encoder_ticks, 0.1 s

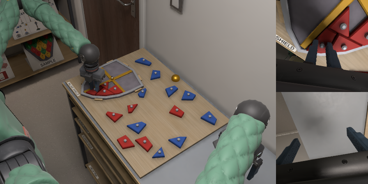R joints -7 114 14 108 114 -87 22, 622 -582 272, 0 0 -100, 0 100 0, 110. L joints 109 52 -112 134 -87 77 109, 545 175 48, 0 0 -100, 49 -87 0, 20. Torso joints 518. Base. Camera 82 -834 1084, 42 58 -70, 81 -59 -1
1964,3349,2202,3273,3347,1056,2294,110,3284,2642,775,3577,1059,2926,3292,20,518,0,0,2048

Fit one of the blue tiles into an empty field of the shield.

1964,3348,2202,3273,3347,1056,2294,110,3295,2646,788,3577,1078,2934,3293,20,518,0,0,2048
